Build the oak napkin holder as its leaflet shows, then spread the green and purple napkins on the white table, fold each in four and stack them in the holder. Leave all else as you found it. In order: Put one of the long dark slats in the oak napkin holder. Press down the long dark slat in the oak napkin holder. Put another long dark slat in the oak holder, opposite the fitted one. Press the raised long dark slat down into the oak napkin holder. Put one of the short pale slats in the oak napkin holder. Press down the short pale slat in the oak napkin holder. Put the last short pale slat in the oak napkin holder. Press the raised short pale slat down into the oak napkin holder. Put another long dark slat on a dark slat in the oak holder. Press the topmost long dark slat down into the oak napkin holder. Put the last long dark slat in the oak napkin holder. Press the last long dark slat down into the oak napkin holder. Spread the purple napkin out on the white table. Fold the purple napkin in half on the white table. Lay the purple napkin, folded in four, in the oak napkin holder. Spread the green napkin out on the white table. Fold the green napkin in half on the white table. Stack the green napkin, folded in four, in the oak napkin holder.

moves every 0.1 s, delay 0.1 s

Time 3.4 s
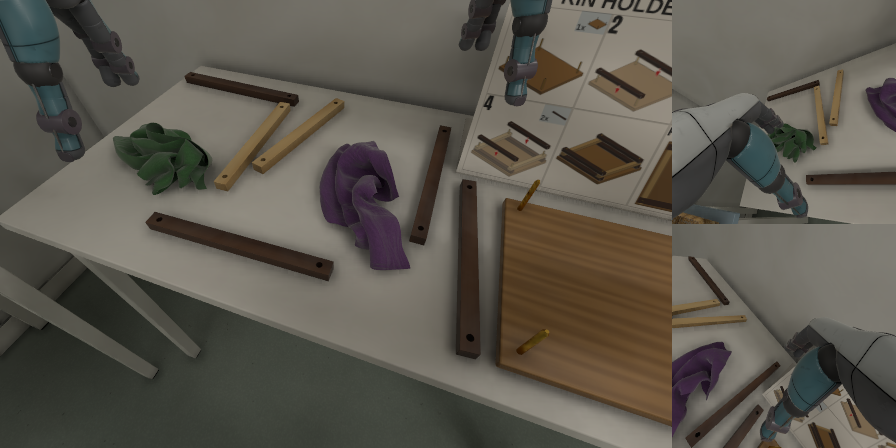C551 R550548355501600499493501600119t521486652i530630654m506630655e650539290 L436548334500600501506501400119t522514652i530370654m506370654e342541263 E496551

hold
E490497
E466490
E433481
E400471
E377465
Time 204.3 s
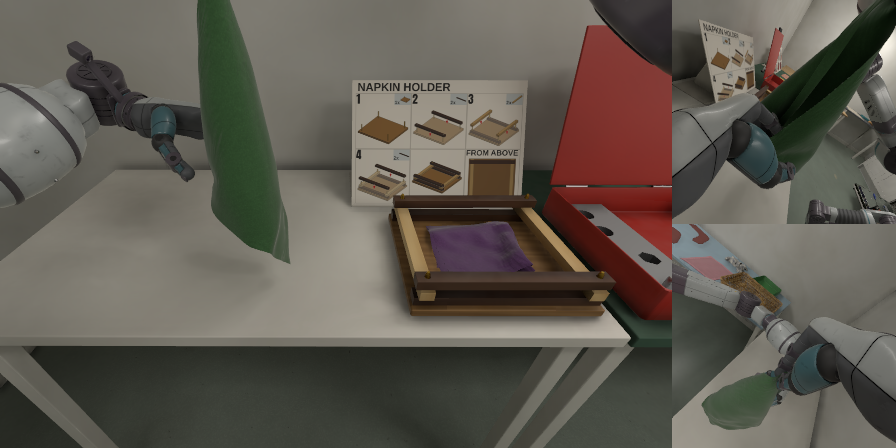C535 R466489370500600500401500483000t520552654i531567655m506564656e565495321 L449554367542543420411500454028t521466653i530418655m506418654e366556297 E500535

hold
hold
hold
hold
hold
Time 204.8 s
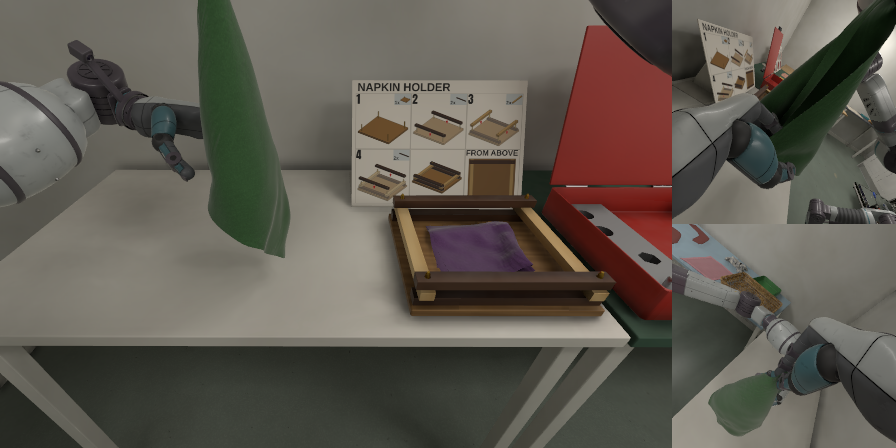C535 R466489370500600500401500483000t520552654i531567655m506564656e565495322 L450554367541544420411500454028t521466653i530418655m506418654e366556297 E500535

hold
hold
hold
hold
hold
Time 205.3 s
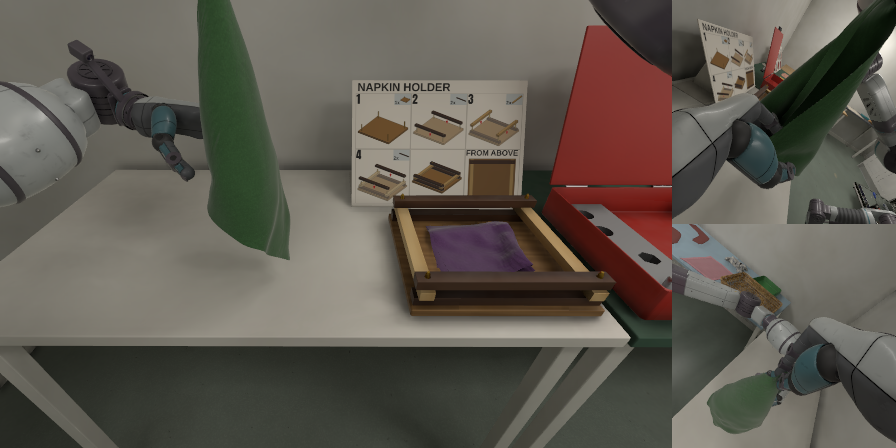C535 R466489370500600500401500483000t520552654i531567655m506564656e565495322 L450554367542544420411500454028t521466653i530418655m506418654e366556297 E500535

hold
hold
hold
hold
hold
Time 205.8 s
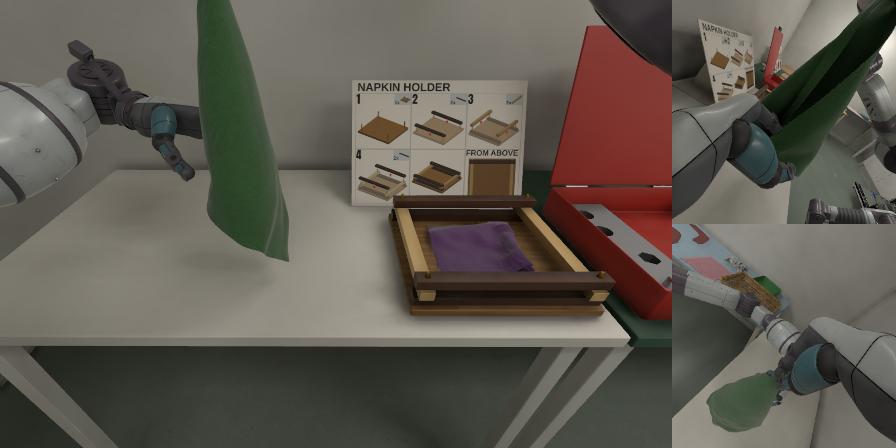C535 R466489370500600500401500483000t520552654i531567655m506564656e565495322 L450554367542544420411500454028t521466653i530418655m506418654e366556297 E500535

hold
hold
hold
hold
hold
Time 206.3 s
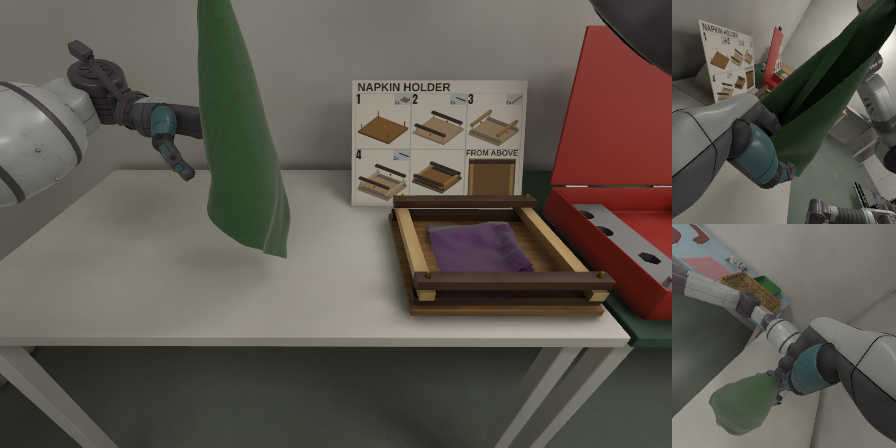C535 R466489370500600500401500483000t520552654i531567655m506564656e565495322 L450554367542544420411500454028t521466653i530418655m506418654e366556297 E500535

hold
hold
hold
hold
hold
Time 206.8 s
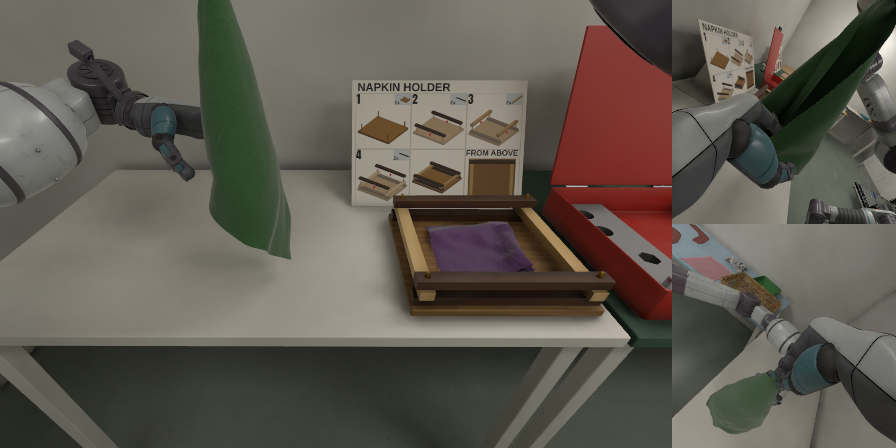C535 R466489370500600500401500483000t520552654i531567655m506564656e565495322 L450554367542544420411500454028t521466653i530418655m506418654e366556297 E500535

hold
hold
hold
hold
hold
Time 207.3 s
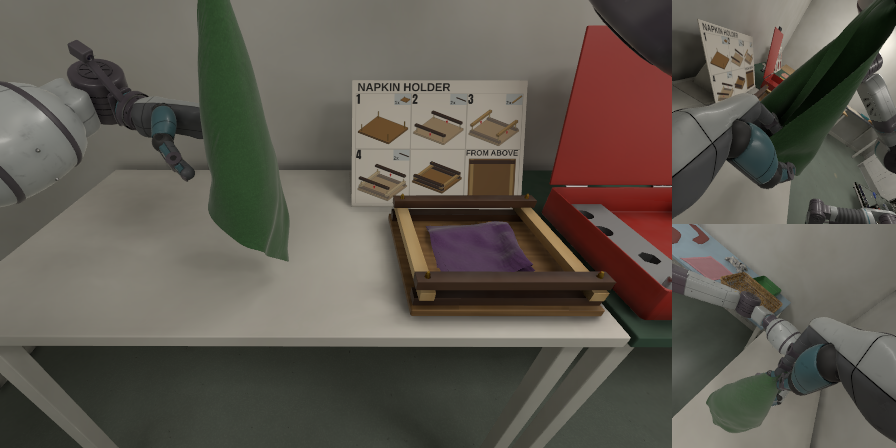C535 R466489370500600500401500483000t520552654i531567655m506564656e565495322 L450554367542544420411500454028t521466653i530418655m506418654e366556297 E500535

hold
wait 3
L500500501t500499500i500502500m500501500
L499499502t500496500i500505500m500504500
L499499502i500505500
L499499502t500496500i500505500m500504500e499495500
